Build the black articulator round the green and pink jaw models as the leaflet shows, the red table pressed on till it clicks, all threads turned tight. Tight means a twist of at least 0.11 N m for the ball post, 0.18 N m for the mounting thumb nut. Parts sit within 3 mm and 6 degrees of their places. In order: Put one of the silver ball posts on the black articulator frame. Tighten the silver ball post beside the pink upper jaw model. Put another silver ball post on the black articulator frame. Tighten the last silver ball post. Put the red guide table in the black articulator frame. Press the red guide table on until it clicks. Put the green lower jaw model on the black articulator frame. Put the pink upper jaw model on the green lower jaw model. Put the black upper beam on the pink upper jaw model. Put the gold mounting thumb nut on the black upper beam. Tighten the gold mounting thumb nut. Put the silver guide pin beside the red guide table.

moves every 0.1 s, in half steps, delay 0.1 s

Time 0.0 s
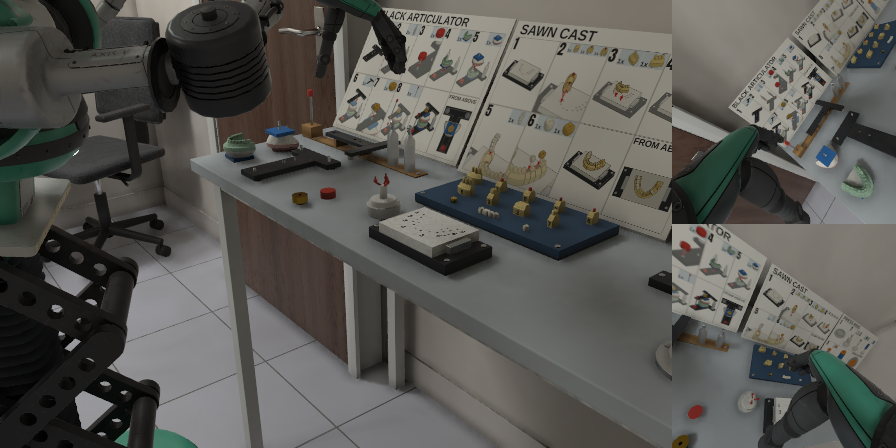C524 R508548510499600499598501518096t515488623i521606624m504606625r487607622l472604602e470529426 L449542613500600501402500482096t515512623i521394624m504394625r487393622l472396602e362550610

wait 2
Li501500500r500511501l500502501
Li502500500m501500500r500542494l502524507
Lm502500500r502564467l506554496
Li502500500r503552448l507562468
Lr502524453l504539454
Ll502512462
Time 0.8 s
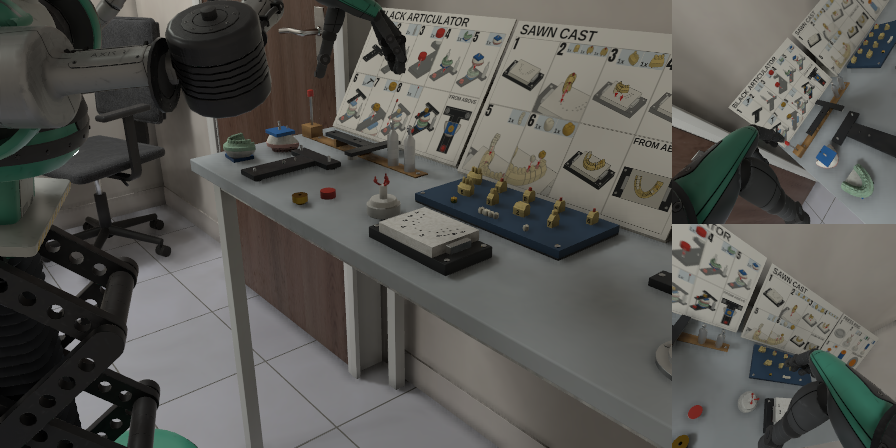C524 R508548510499600499598501518096t515488623i521606624m504606625r487607622l472604602e470529426 L449542613500600501402500482096t515512623i523395624m506394625r490460582l478458588e362550610

Lr500500493
Lr500500498
Lr500500498l500500498 B502495496
B508483486
B515469474
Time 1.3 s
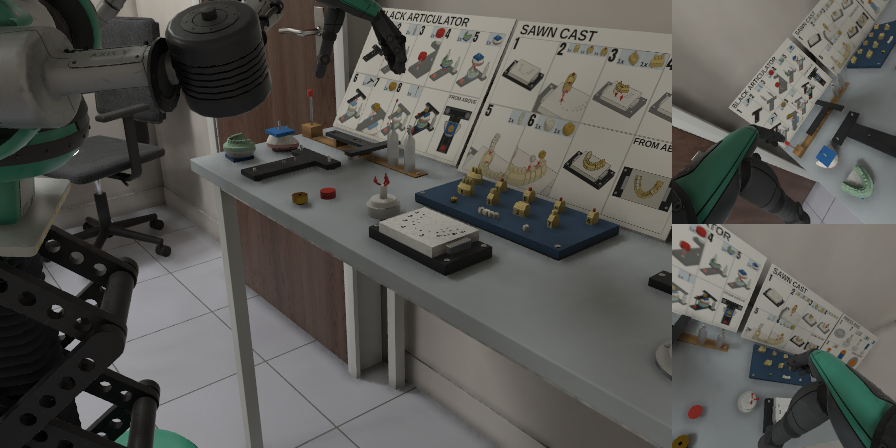C524 R508548509500600499599501517096t515488623i521606624m504606625r487607622l472604602e471529422 L450542612500600500401500483096t515512623i524395624m506394625r490460566l478461560e366550608

B519461466
B518461466
R502500496 B514470474
B507485488
hold
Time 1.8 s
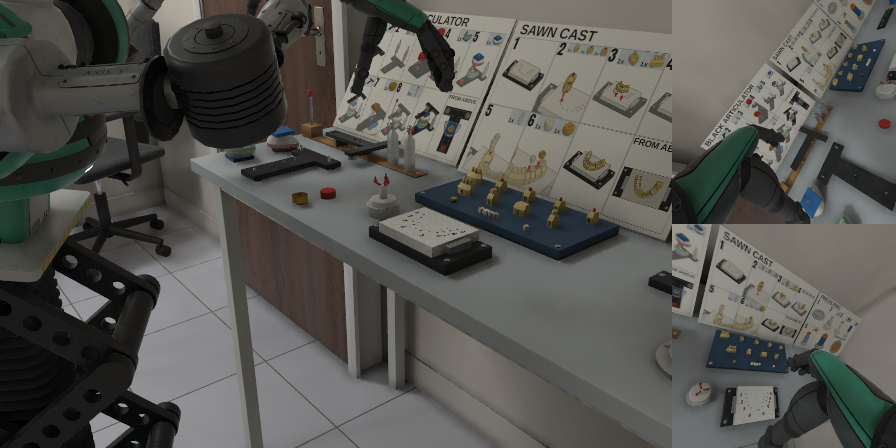C524 R522549477499600500600501507096t515488623i521606624m504606625r487607622l472604602e475529399 L475541586499600502400499493096t515512623i524395624m506394625r490460566l478461560e387550594

hold
hold
hold
L504496491
hold
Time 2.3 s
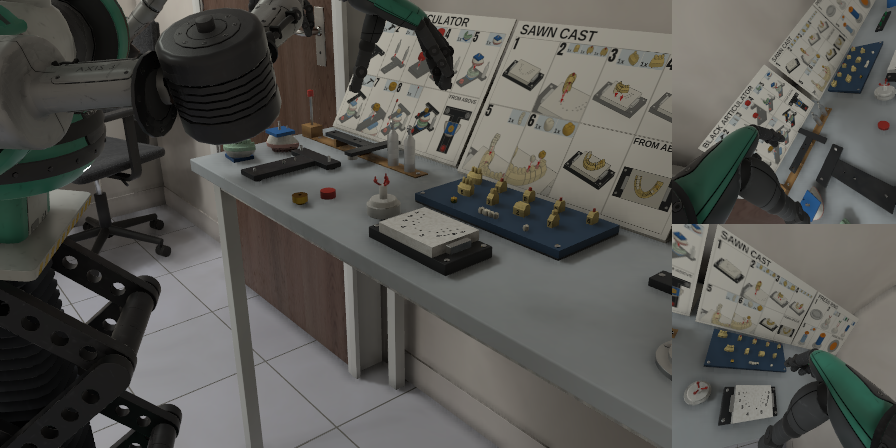C524 R521549479499600499600501507096t515488623i521606624m504606625r487607622l472604602e475529399 L474542587500600501400500493096t515512623i524395624m506394625r490460566l478461560e387550594

hold
hold
hold
hold
L513506494500494500500t500495501i500509501m500506500
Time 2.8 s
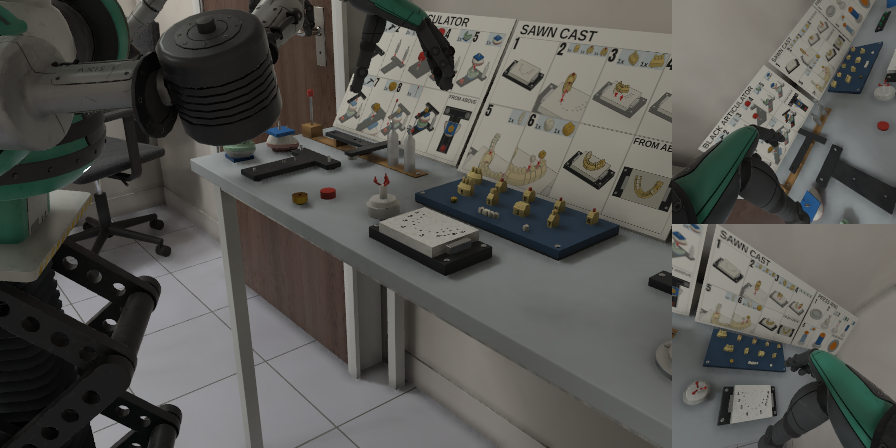C524 R521548479499600499600501507096t515488623i521606624m504606625r487607622l472604602e475529399 L473542588500600501400500493096t515512623i524395624m506394625r490460566l478461560e387550594

L528518490500486500500t500489501i500514501m500511500
L551536482500476500500t500489501i500514500m500512500
L573550474500466500500t500487500i500511500m500512500
L593560467500456500500t500488500i500512500m500512500
L603566464500450500500t500487500i500513500m500512500
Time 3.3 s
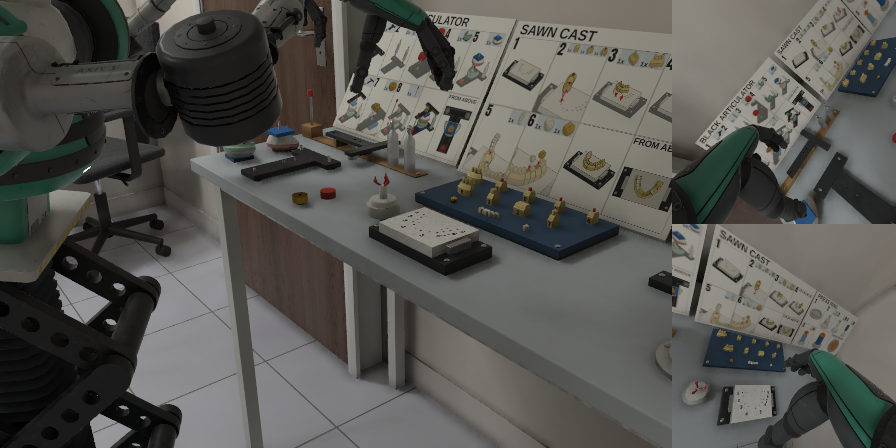C524 R521548479499600499600501507096t515488623i521606624m504606625r487607622l472604602e475529399 L485549584499600501403499474072t515498624i524412625m506409625r490460566l478461560e391541596

L606572463500448500500t500487500i500512500m500512500
L605574465501448498500t500488500i500505500m500512500e599368484
L607572466501448498500t500490500i500505500m500507500e623382463
L605570465499450497500t500498500m500505500
L593566467499456497500t500498500i500503500m500503500
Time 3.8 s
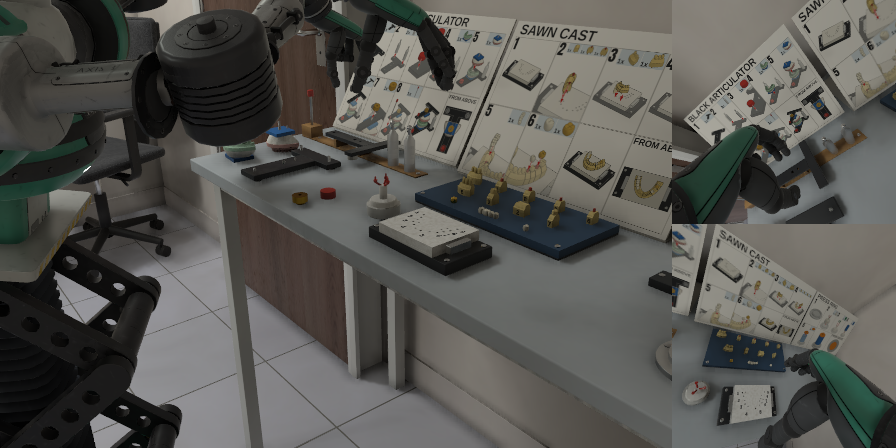C524 R521548479499600499600501507096t515488623i521606624m504606625r487607622l472604602e475529399 L512567575499600501424499435040t515480624i524426625m506425625r490460566l478461560e418511590

L578558473501462498500t500498500i500502500
L551544482501474498500t501487498i499506499m500506498r500500498l501500498
L528526490501486498500t500499500i500501500m500501500r501500500l501500500
L510512496499494497500i500499500r500500501
Lt499505501r500500501l500500501
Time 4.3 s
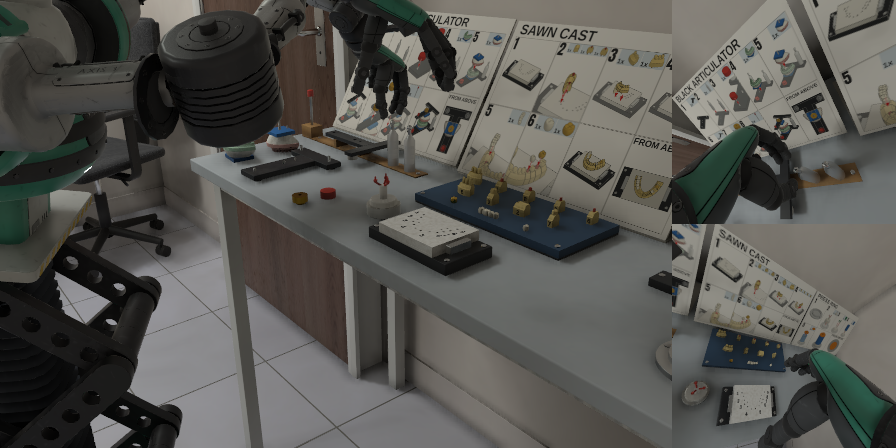C524 R521548479499600499600501507096t515488623i521606624m504606625r487607622l472604602e475529399 L527579569499600500441500419029t516474624i523431625m506430625r490460565l479461559e435507580

hold
hold
hold
L502512501
L502526501
L502548501
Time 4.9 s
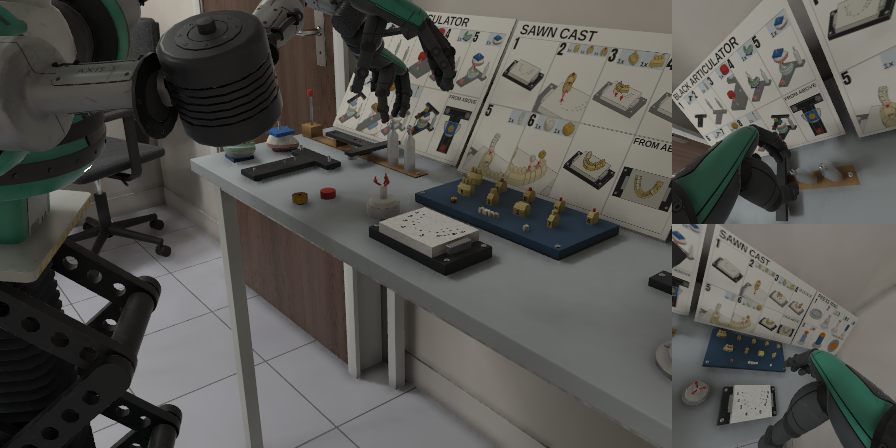C524 R521548479499600499600501507096t515488623i521606624m504606625r487607622l472604602e474529399 L527581569500600500442500419035t515478625i524428625m506429625r490460566l479461560e436508580

L501562498
L501554498
L498536499
hold
L498504499
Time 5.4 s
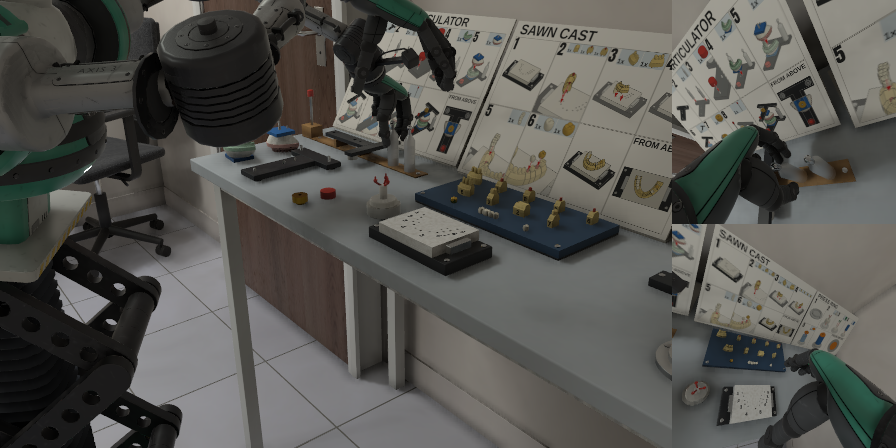C524 R521548479499600499600501507096t515488623i521606624m504606625r487607622l472604602e475529399 L527592569500600500442500419035t515478625i524428625m506429625r490460566l479461560e439511579

hold
L500500500
hold
Lt500494500i500504500m500505500
hold
Lt500494500i500504500m500505500
Lt500495500i500505500m500505500
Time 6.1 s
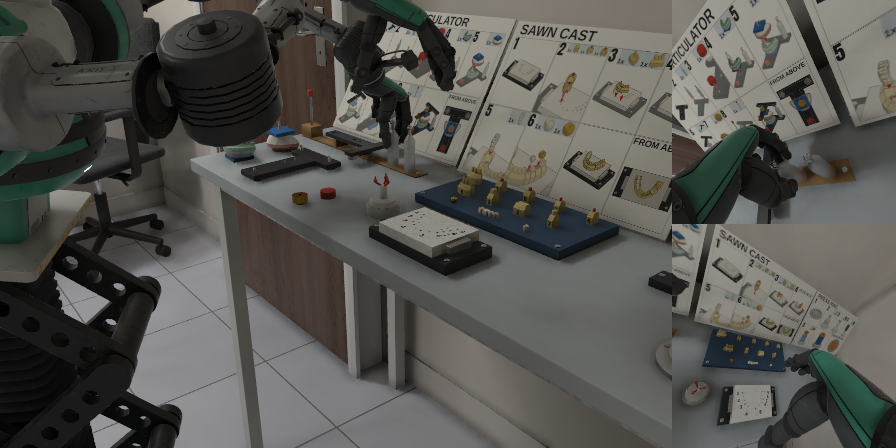C524 R521548479499600499600501507096t515488623i521606624m504606625r487607622l472604602e474529399 L527592569500600500442500419025t515472625i524432625m506433625r490460566l479461560e439511579

Lt500495500m500505500
Li500505500m500505500
Lt500495500i500505500m501505500
Lt500500499i500505500m501500500
Lt500497499i500501500m500501499
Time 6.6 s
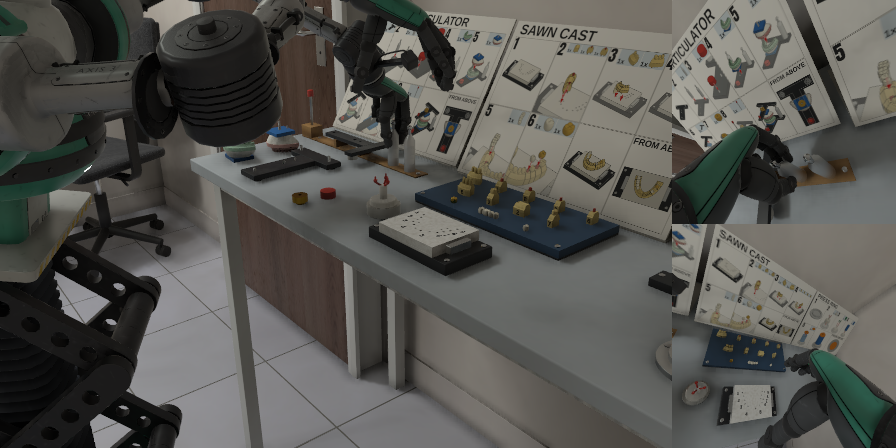C524 R521548479499600499600501507096t515488623i521606624m504606625r487607622l472604602e474529399 L527592569500600500442500419017t515470625i524438626m507438626r490460566l479461560e439511579

Lt501490497i499502499m499504498r500500499l500500499
Lt501484496i499504498m499507497r500500497l501500497
Lt501486496i499505498
L500494500i499506498r500500497
L497484501500498500500r500500497l501500497
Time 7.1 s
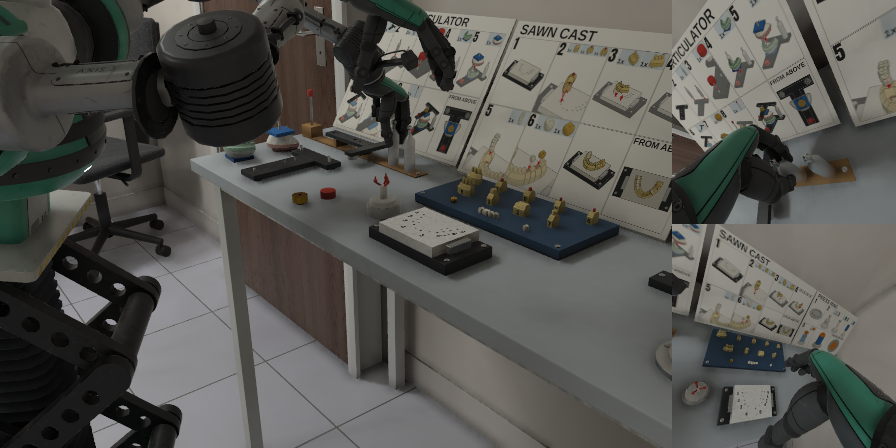C524 R521548479499600499600501507096t515488623i521606624m504606625r487607622l472604602e475529399 L527592569500600500442500419014t515467624i524437625m506438625r490460563l479461557e439511579

L490464504500490500500
L476444512502478501500t501489497r500500497
L458430519502462501500t501488496i499507498m500507497r500500497l500500498
L439426527499444502500t501486496i499508498m500508497l500500498
L426436535499430502500t501484495r500499498
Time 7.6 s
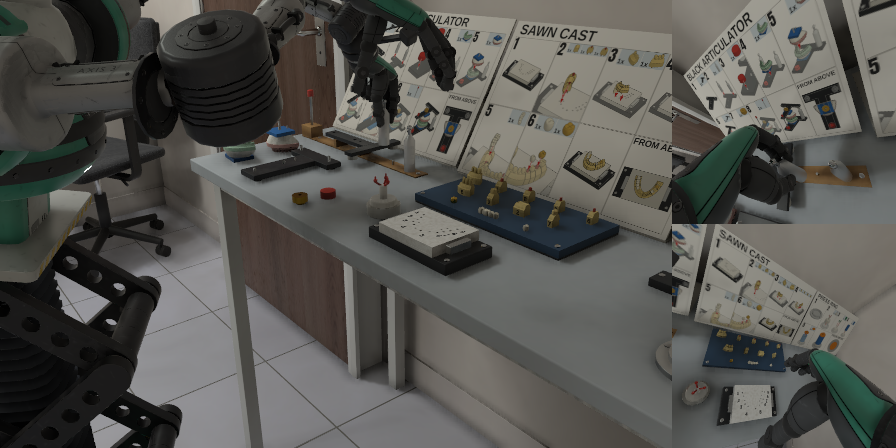C524 R521548479499600499600501507096t515488623i521606624m504606625r487607622l472604602e475529399 L520579573500600500464500407014t515467624i524438625m506439625r491461559l479461553e433506581

L416452542501420503500i499509497m500509496l500499498
L409474543501414503500t501483494r500499499e477502514
L407492544501412503500r499499499
L404510545501410503500
L405526543500412504500m500508497r499499499l500499499e477508514
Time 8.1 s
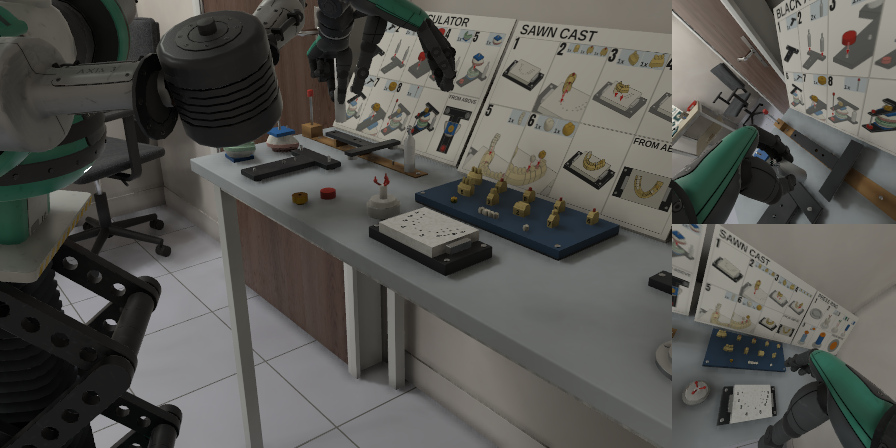C524 R521548479499600499600501507096t515488623i521606624m504606625r487607622l472604602e475529399 L497573584501600500535500406014t515467624i524438625m506439625r490459557l479460552e426507585

L413540540500420504500e480494507
L428548533501432503500e488490502
L449544525501450503500r500498499l500499500e496494500
L469534513499470502500e499504502
L484518507e499504502
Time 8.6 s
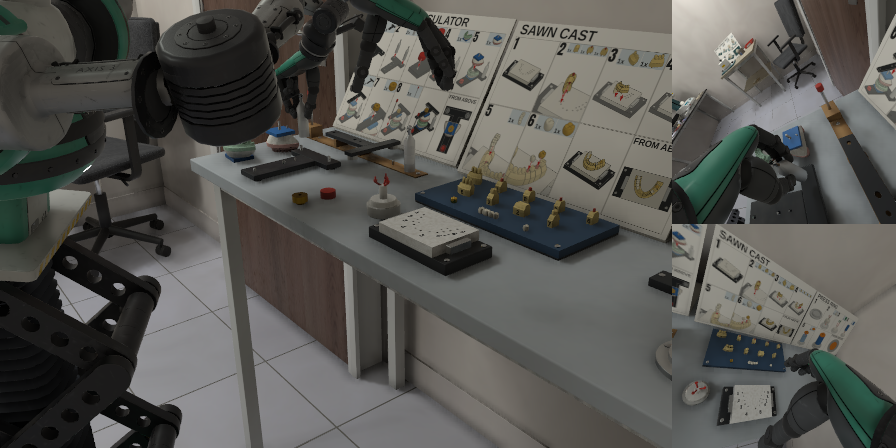C524 R521548479499600499600501507096t515488623i521606624m504606625r487607622l472604602e474529399 L482583591500600500577500436014t515467624i525438625m507439625r490457556l478458551e423506586

L495508502500496500500
hold
hold
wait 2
L500504500503500503500
L501508498504500506500
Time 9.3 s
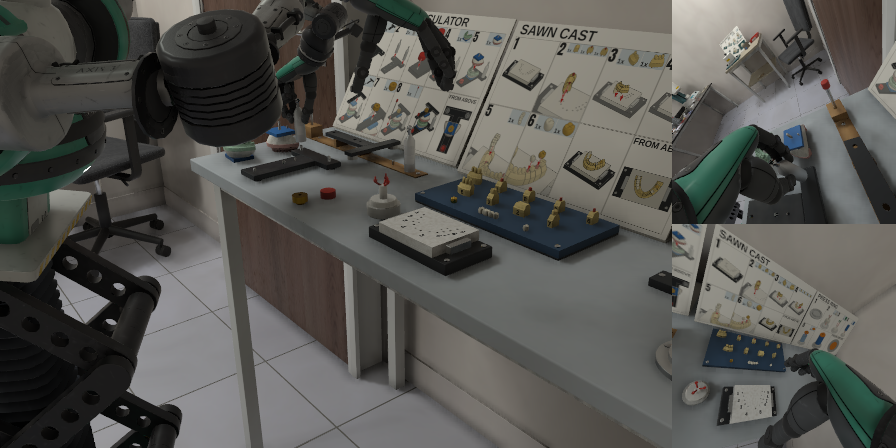C524 R521548479499600499600501507096t515488623i521606624m504606625r487607622l472604602e474529399 L481585592500600500578500437014t515467624i525438625m507439625r490457556l478458551e424507586

L501510498
L503510499
L500510500502500501500
L498510499t502484495m499509496
L498506499
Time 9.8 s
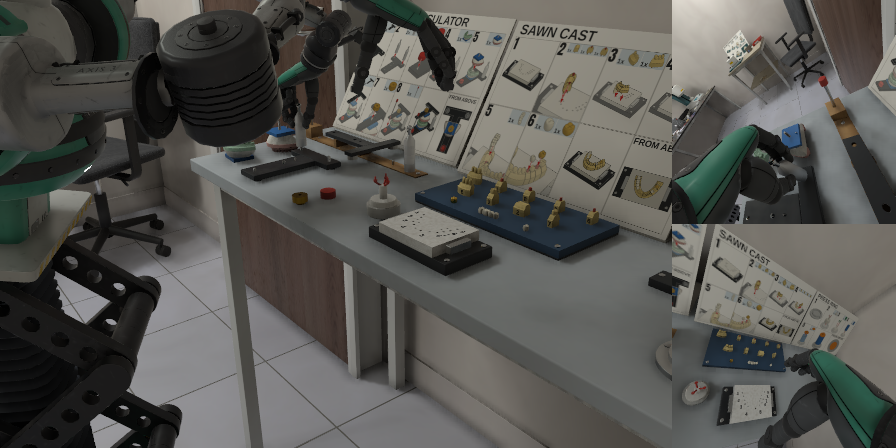C524 R521548479499600499600501507096t515488623i521606624m504606625r487607622l472604602e474529399 L481588592497600503578504438014t515467624i525438625m507439625r490457556l478458551e426507585

L500506500
L500504500
L500504500
L500504500
L500506500
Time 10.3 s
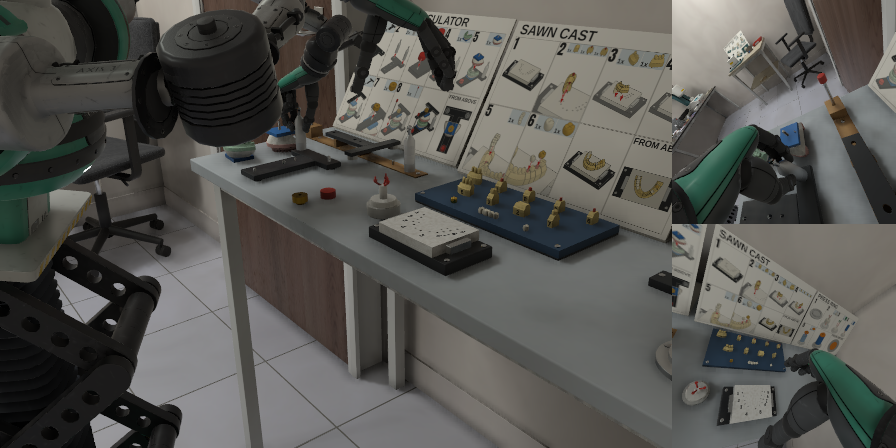C524 R521548479499600499600501507096t515488623i521606624m504606625r487607622l472604602e474529399 L481589592497600503578504437014t516467624i525438625m506439625r490457556l478458551e427507585

L500498500
hold
hold
hold
hold
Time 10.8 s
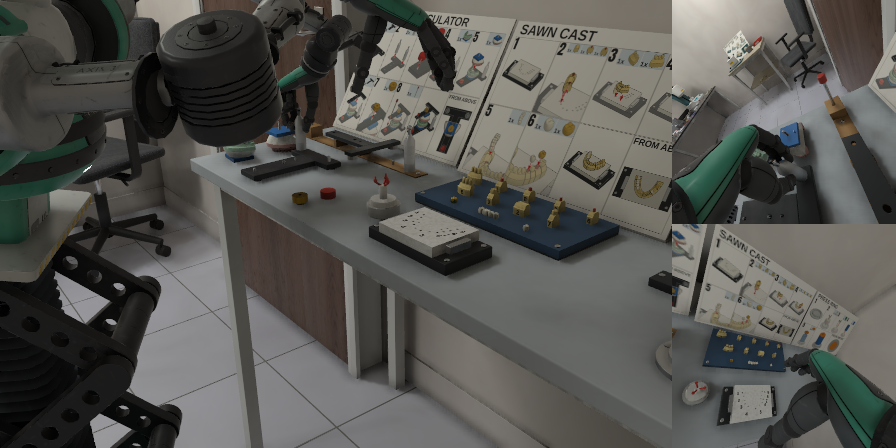C524 R521548479499600499600501507096t515488623i521606624m504606625r487607622l472604602e474529399 L481589592497600503578504437014t516467624i525438625m506439625r490457556l478458551e427507585

hold
L500500500500516500500
L498500499498536499500t501485495i498508497m500507497
L498500499498570499500t501486496m500506498
L496500498499596497500t501487496
L496500498501604498500t501488496i498507498
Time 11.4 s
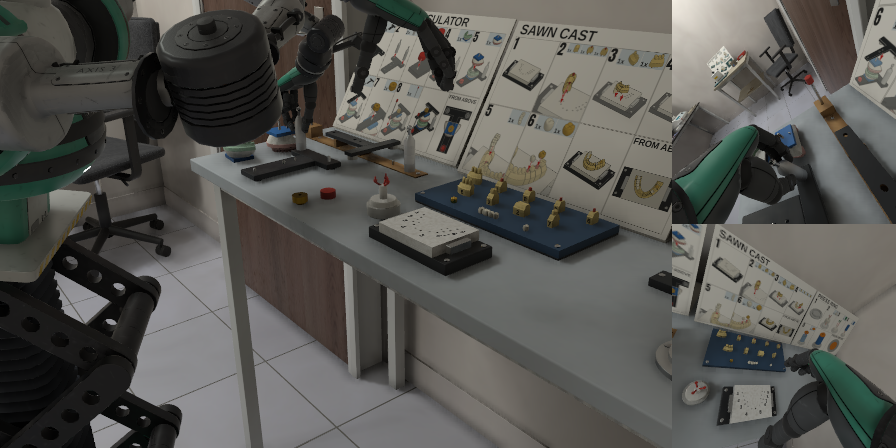C524 R521548479499600499600501507096t515488623i521606624m504606625r487607622l472604602e474529399 L481589592498600503553504415014t516467624i524438625m506439625r490457556l478458551e418507589

L498500499501596498500
L499500497500586500500t500488497m500505498
L503500493501574498500i499507498e427526516
L503502493501564498500t499489497e453466494
L502502496498558499500e464430481
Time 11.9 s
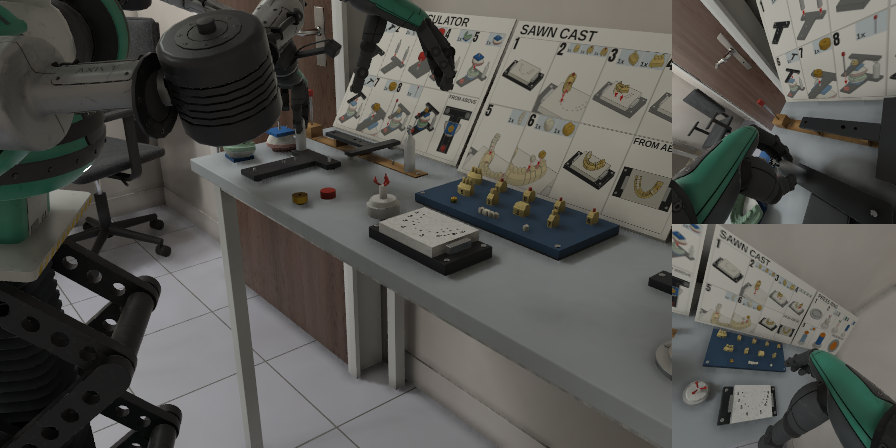C524 R521548479499600499600501507096t515488623i521606624m504606625r487607622l472604602e475529399 L481589592501600504479504402014t515467624i524437625m506438625r490457556l478458551e399512594

L499502497498564499500
L499502497498584499500
L499502497498602499500
L498502499496600498500e472434463
L498502499496590498500t503490497
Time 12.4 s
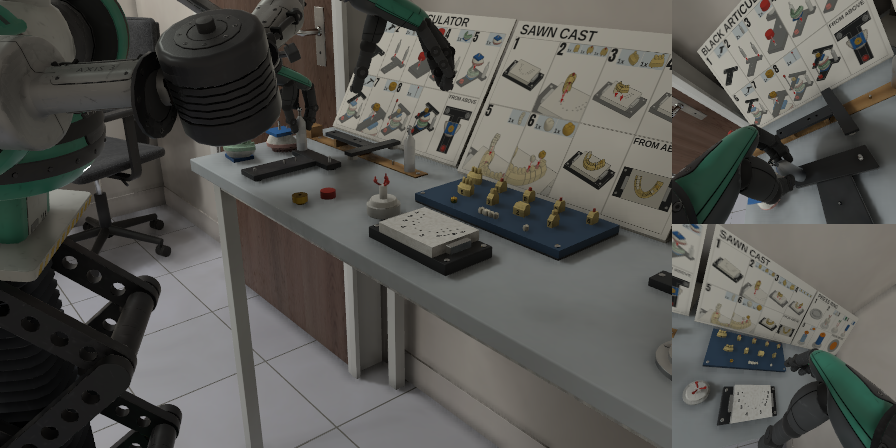C524 R521548479499600499600501507096t515488623i521606624m504606625r487607622l472604602e474528399 L480589593502600503420503440014t514467624i524438625m506438625r490457556l478458551e388495587

L497502501496580498500e565408436
L498502504499570497500e618402416
L503500503500564496500t503491498
L503500499498562499500t501490497e577482469
L503500499496576498500e534520512
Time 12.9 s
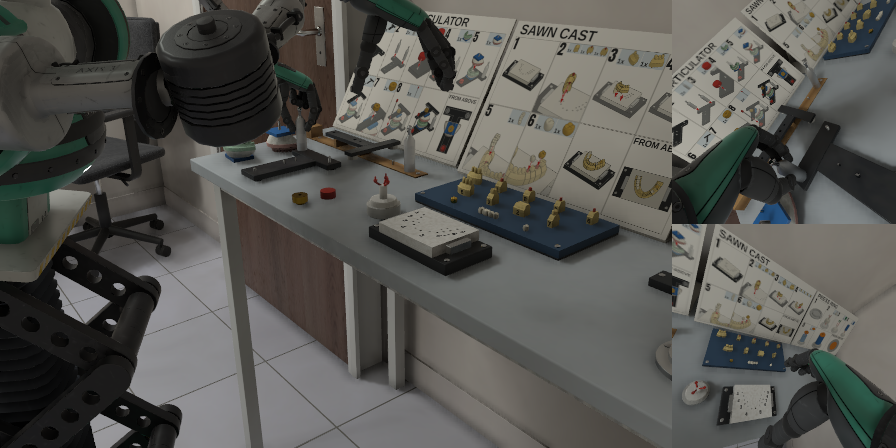C524 R521548478499600499600501507096t515488623i521606624m504606625r487607622l472604602e474528399 L481589593504600501400504502014t516468624i524438625m506439625r490457556l478458551e409478572

L503500499496596498500e511546543
L502500501498612499500e512564555
L502500501500618500500
L499500502501618498500
L501500503501618498500
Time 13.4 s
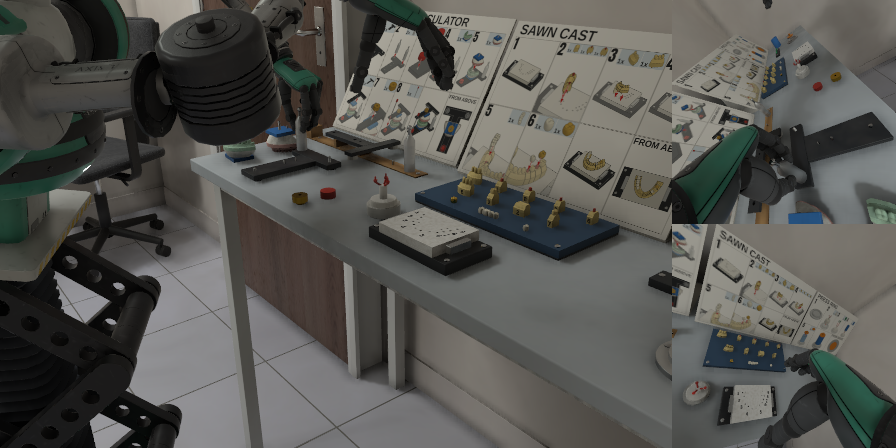C524 R521548479499600499600501507096t515488623i521606624m504606625r487607622l472604602e474529399 L481589593502600497439503579014t516468624i524439625m506440625r490457556l478458551e415492582

L501500503498618499500e579560502
L499498502498618499500
L500500500498618499500
L501500498500618500500e566534475
L501498498500606500500e549526481
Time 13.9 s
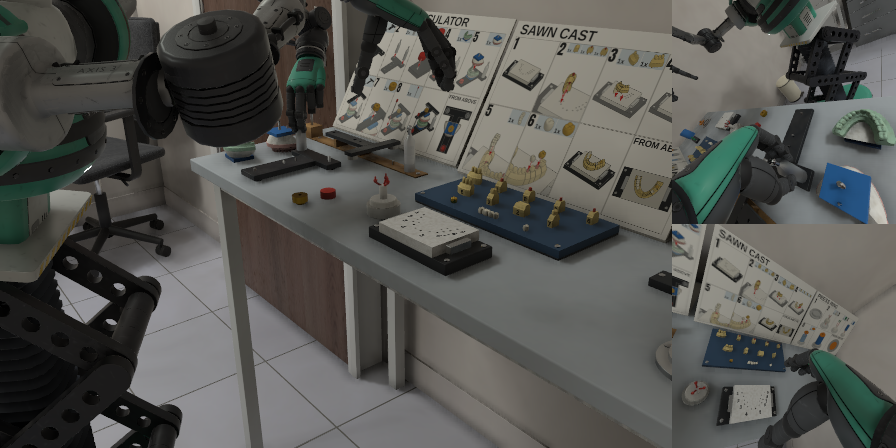C524 R521548479499600499600501507096t515488623i521606624m504606625r487607622l472604602e474529399 L482589592499600497538503593014t516468624i524438625m506439625r490457556l478458551e434504579

L498498499500586500500
L498500499500556500500
L498500499500526500500t499489497
hold
hold
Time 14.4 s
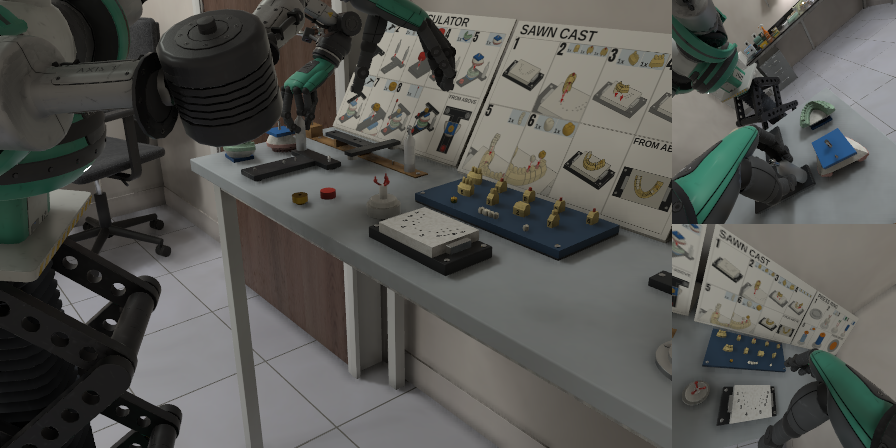C524 R521548479499600499600501507096t515488623i521606624m504606625r487607622l472604602e474528399 L482589592497600498580503560014t516468624i524438625m506439625r490457556l478458551e439505576

L498500499503496497500t500492498i499505499m500503499
L496500498504490495500t500498500i500501500m500501500
L496500498504476495500t501501500i500499500m500499500
L496500498501456498500t501501500i500498500m500499500
L498500499500426500500t501501500i500497500m500498500
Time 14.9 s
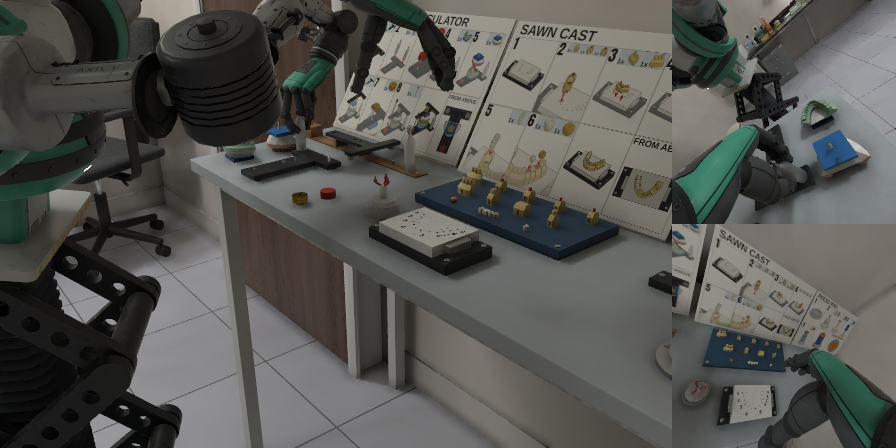C524 R521548479499600499600501507096t515488623i521606624m504606625r487607622l472604602e474528399 L481589592500600501573500569017t515470625i524438625m506438626r490457556l478458551e435504578

L500500500500400500500t501501500i500497500m500497500
L501498498500386500500t500503500i500496500m500495500r500501502l500501501
L499498497499382502500t500504499r500502504l500502504
L500498496499382502500t500503500m500497500r500503505l501503504
L502500494500384500500t500501500r500501506l501501505
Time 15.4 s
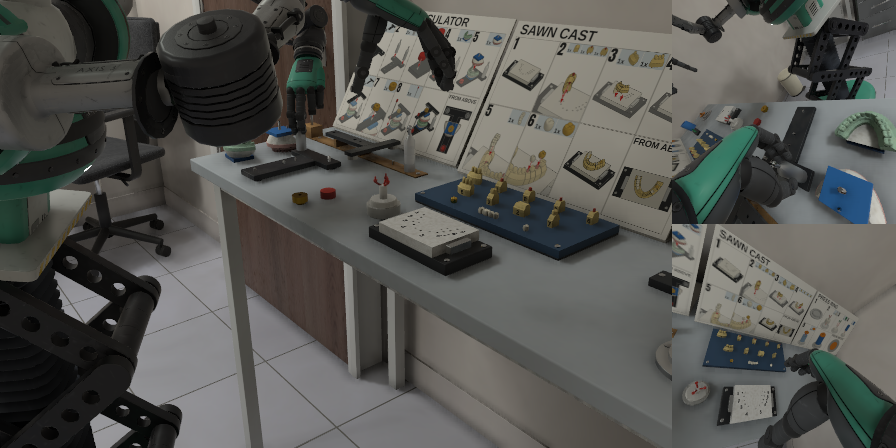C524 R521548479499600499600501507096t515488623i521606624m504606625r487607622l472604602e474528399 L481590592499600500491500600026t515474624i524433625m506433626r490459559l478460553e417499586

L504498495500384500500
L501498498502384501500r500500504l500500503
L500498500501382503500
L498498499501382503500r500500502l500500502
L498500499502382501500
